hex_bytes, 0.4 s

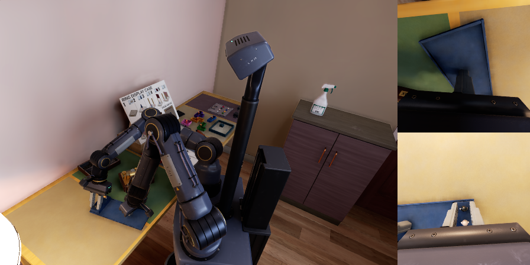R -383 886 694, -11 94 -34, -96 0 29, 25. L -227 911 685, -27 94 22, -64 0 -77, 0. Base. Camera 1779, 5 54 84, 100 -10 0

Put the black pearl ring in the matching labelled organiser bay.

7FB800815807802803D3A8117FE810800800800FFF800800800
